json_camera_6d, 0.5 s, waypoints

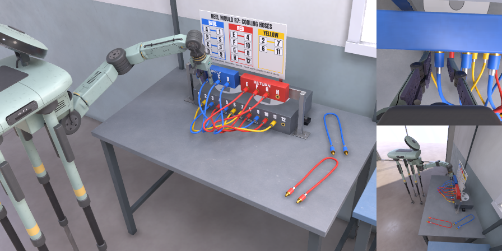R 89 -216 1956, 26 60 76, 82 27 -50, 30. Base. Camera 1210, -11 -79 -60
{"arm": {"position": [0.089, -0.216, 1.956], "rotation": [0.505, -0.751, 0.425, 0.823, 0.271, -0.499], "gripper": 0.030}, "base": [0.000, 0.000, 0.000]}

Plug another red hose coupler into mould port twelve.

{"arm": {"position": [0.064, -0.227, 1.911], "rotation": [0.505, -0.751, 0.425, 0.823, 0.271, -0.499], "gripper": 0.030}, "base": [0.000, 0.000, 0.000]}
